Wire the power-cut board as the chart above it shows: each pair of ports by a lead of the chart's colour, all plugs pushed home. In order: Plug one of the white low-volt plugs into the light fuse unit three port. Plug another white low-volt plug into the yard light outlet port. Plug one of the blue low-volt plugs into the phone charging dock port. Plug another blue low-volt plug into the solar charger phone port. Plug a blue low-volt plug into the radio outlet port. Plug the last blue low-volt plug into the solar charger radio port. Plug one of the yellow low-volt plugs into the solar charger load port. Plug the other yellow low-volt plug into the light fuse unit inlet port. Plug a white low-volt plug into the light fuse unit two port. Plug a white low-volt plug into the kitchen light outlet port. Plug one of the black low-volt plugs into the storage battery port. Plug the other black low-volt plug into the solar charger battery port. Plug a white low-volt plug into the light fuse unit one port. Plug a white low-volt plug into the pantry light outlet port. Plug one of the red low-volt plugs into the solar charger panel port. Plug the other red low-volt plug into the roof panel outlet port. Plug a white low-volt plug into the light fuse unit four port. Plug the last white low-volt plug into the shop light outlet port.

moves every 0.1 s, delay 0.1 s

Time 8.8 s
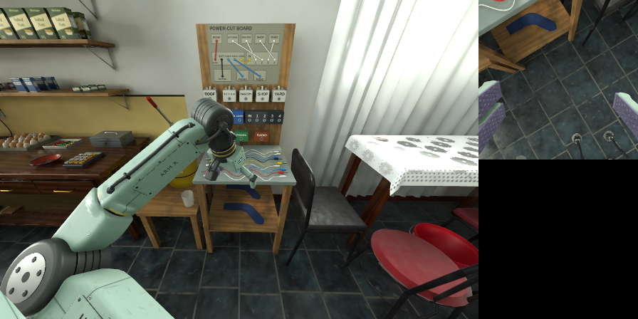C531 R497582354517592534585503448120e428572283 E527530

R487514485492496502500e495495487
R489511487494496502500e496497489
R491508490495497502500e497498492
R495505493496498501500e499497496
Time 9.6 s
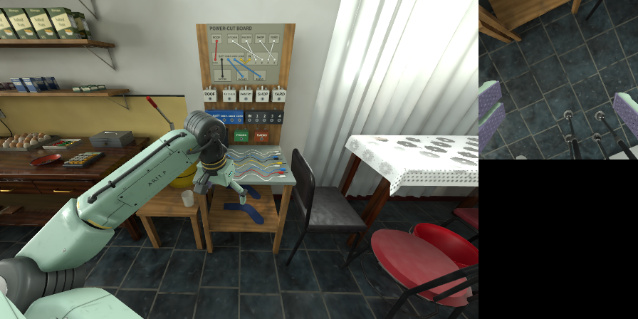C531 R489590345511597522590500456120e425571275 E527530

hold
B503500501
B508501504
B516501508
B525502511
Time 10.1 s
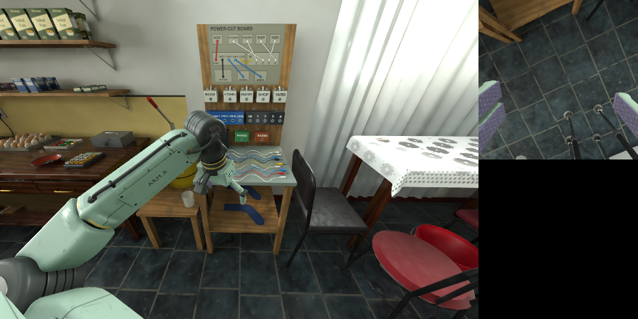C531 R489589345511597522590500456120e425571275 E527530

B533503515
B539504518
B545504521
B552505524
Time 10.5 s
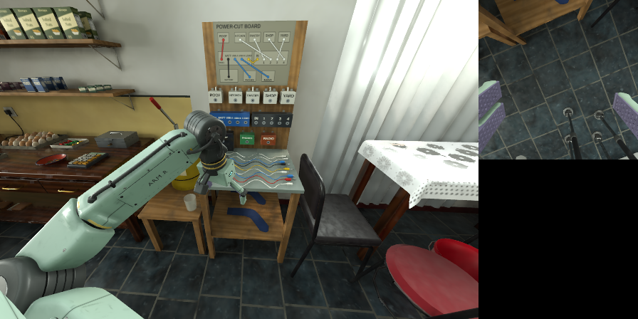C531 R489589345511597522590500456120e425571273 E527530

B557506526
B562507529
B564507530
B567507531
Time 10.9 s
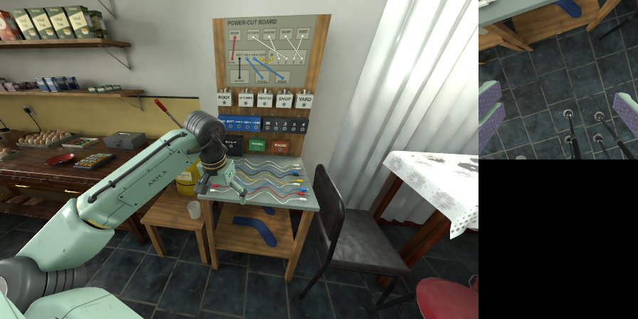C531 R489590345511597522590500456120e425571272 E527530

B570507532
B572508534
B571508533
B569507532
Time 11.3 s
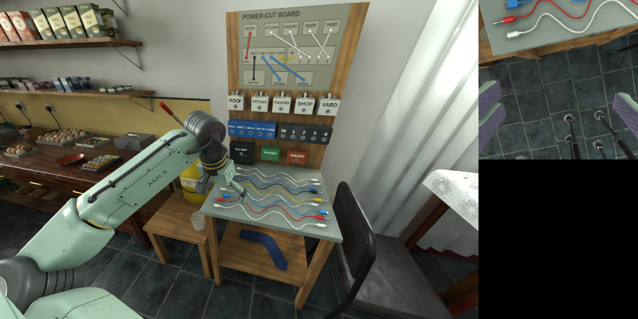C531 R489590345511597522590500456120e424570272 E527530

B568507532
B566507531
B563507529
B560506528
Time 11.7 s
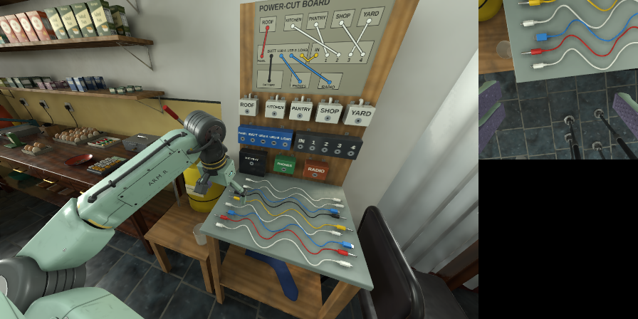C531 R489590345511597522590500455120e425571272 E527530

B553505525
B548505522
B543504520
B536503517
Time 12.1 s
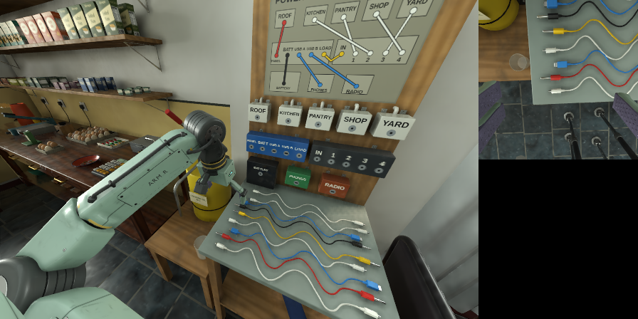C531 R489589345511597522590500456120e425570273 E527530

B529503514
B521502510
B513501506
B506500502
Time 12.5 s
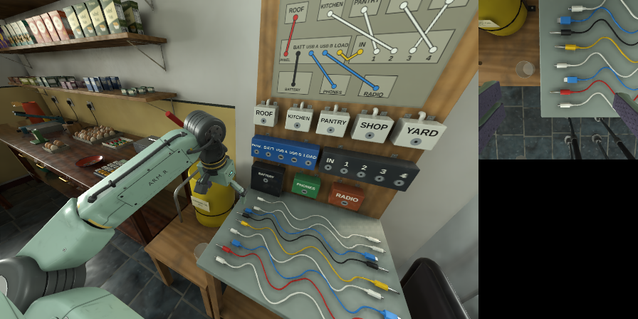C531 R489590345511597521590500456120e425570274 E527530

hold
hold
hold
hold
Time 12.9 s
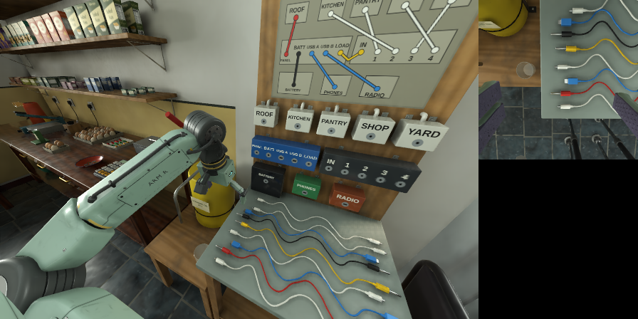C531 R489590345511597522590500456120e425570275 E527530

E499500
E483501
E456504
E426507
E409508
E413508
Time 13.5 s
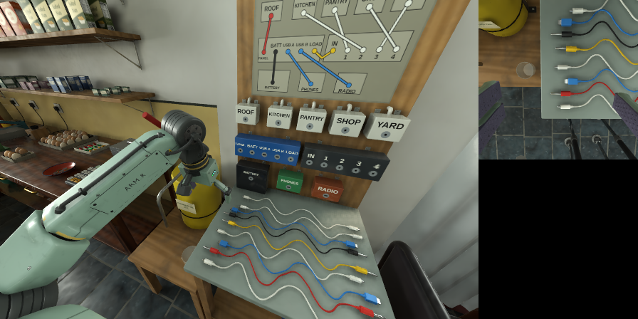C531 R472589342508597523595500469120e419570263 E518531

E439505
hold
hold
hold
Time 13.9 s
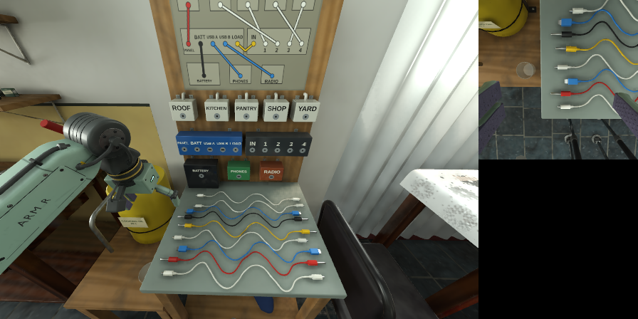C533 R439589329500597524600500499120e412570237 E501533

hold
hold
hold
R507502503500500500460e502490499
R515504507500501500460e503483501
